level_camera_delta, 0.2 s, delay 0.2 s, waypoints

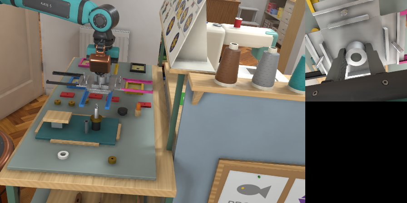R -137 466 1042, 0 100 1, 100 0 2, 34. Camera 620, 5 46 89, 99 -11 0

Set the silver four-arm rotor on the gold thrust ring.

R504499372499500499490
